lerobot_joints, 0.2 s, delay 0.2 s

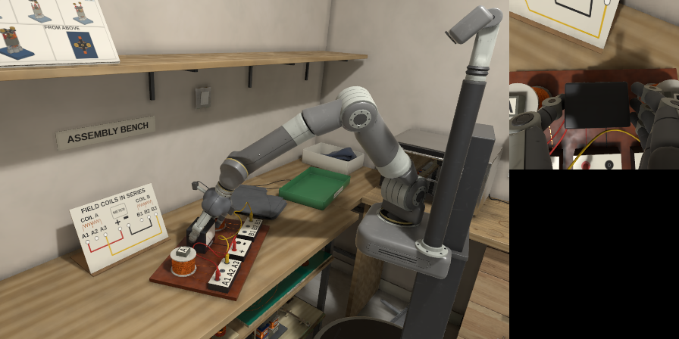R joints -61 38 -34 98 13 30 92, 642 353 85, 43 8 -90, 19 -98 0, 109, tips 0 -57 176, 30 72 178, 0 76 177, -30 80 177. Torso joints 657. Base. Camera -42 1245 743, 45 -82 -36, -87 -50 5
{"j1.pos": -60.7, "j2.pos": 37.9, "j3.pos": -33.8, "j4.pos": 98.0, "j5.pos": 12.8, "j6.pos": 30.1, "j7.pos": 92.2, "grip.pos": 72, "thumb_x.pos": 0.0, "thumb_y.pos": -56.6, "thumb_z.pos": 176.0, "index_x.pos": 30.3, "index_y.pos": 72.4, "index_z.pos": 177.8, "middle_x.pos": 0.0, "middle_y.pos": 75.7, "middle_z.pos": 177.3, "ring_x.pos": -30.3, "ring_y.pos": 79.5, "ring_z.pos": 176.9, "t1.pos": 656.6, "forward.pos": 0.0, "left.pos": 0.0, "turn_left.pos": 0.0}

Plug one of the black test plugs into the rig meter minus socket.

{"j1.pos": -59.7, "j2.pos": 37.3, "j3.pos": -33.2, "j4.pos": 98.8, "j5.pos": 13.0, "j6.pos": 29.6, "j7.pos": 91.0, "grip.pos": 86, "thumb_x.pos": 0.0, "thumb_y.pos": -76.9, "thumb_z.pos": 175.4, "index_x.pos": 30.3, "index_y.pos": 72.8, "index_z.pos": 177.9, "middle_x.pos": 0.0, "middle_y.pos": 74.8, "middle_z.pos": 178.2, "ring_x.pos": -30.3, "ring_y.pos": 77.7, "ring_z.pos": 177.8, "t1.pos": 656.6, "forward.pos": 0.0, "left.pos": 0.0, "turn_left.pos": -0.2}
